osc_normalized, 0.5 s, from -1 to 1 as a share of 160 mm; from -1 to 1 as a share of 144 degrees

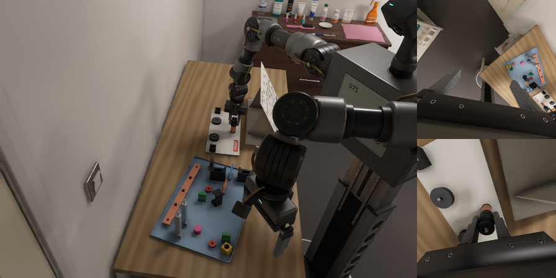R 124 -669 857, 0 0 -100, -76 65 0, 31. L 609 177 1338, 0 0 -100, 0 -100 0, 110. Base. Camera 929 482 1952, -37 -65 -66, -89 46 5

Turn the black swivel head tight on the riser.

[0.000, 0.000, 0.000, 0.001, 0.000, -0.432, 0.63, 0.000, 0.000, 0.000, 0.000, 0.000, 0.000, -1.00, 0.000, 0.000, 0.000]
